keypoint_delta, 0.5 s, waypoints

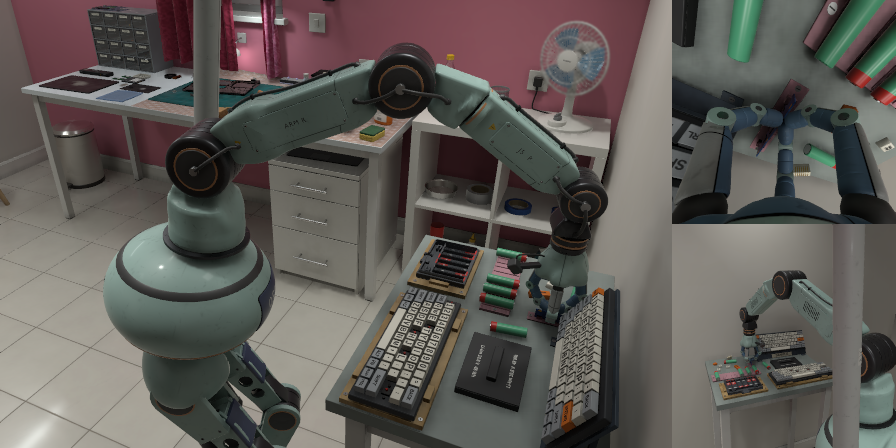R 403 660 817, 0 100 0, 42 0 91, 2, tips 0 -10 133, 7 6 132, -5 6 133. Base. Camera 675, 0 50 87, 100 0 0

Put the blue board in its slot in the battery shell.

R501488500500500504496500496t500504497i495496496m504495495 B500500500
